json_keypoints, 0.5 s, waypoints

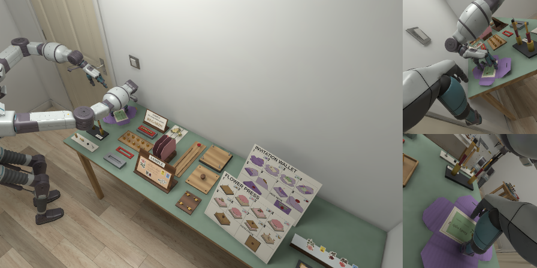R 787 12 22, -1 18 -98, -100 -1 1, 54, tips 21 7 153, 21 109 155, 8 54 91. L 719 228 157, 19 -5 -98, -64 75 -16, 69, tips 21 3 153, 21 -118 154, 9 -54 92. Base. Camera 576 -1624 1466, 34 59 -73, 89 -46 4
{"right": {"points": [788.3, -9.8, 139.5, 824.0, 12.3, 21.2, 750.2, 11.8, 21.8], "thumb": [21.2, 7.1, 153.0], "index": [20.8, 108.7, 154.5], "middle": [8.4, 54.0, 90.6]}, "left": {"points": [697.0, 234.1, 274.5, 691.3, 261.2, 149.6, 747.7, 194.4, 163.9], "thumb": [21.2, 2.8, 153.1], "index": [21.1, -118.0, 154.4], "middle": [8.5, -54.3, 92.5]}, "base": [0.0, 0.0, 0.000]}

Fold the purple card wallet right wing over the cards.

{"right": {"points": [788.3, -9.8, 139.5, 824.4, 12.4, 21.2, 749.8, 11.9, 21.8], "thumb": [21.2, 6.8, 153.0], "index": [20.9, 108.4, 154.5], "middle": [8.4, 54.1, 92.0]}, "left": {"points": [696.8, 233.8, 274.3, 697.1, 253.7, 150.9, 741.4, 201.2, 162.2], "thumb": [83.9, -51.9, 140.4], "index": [28.1, -154.9, 138.3], "middle": [6.0, -89.2, 140.7]}, "base": [0.0, -0.3, 0.000]}
